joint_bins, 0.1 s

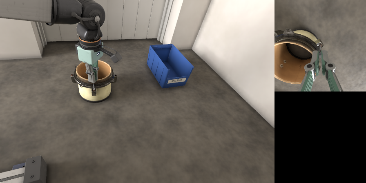R joints -21 75 246 246 0 -75 -119, 907 337 159, 0 0 -100, -63 -77 0, 5. Torso joints 142. Base. Camera 859 -141 555, 32 65 -69, 94 -32 13

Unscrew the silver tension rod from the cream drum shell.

128 128 128 128 128 128 128 52 128 128 128 128
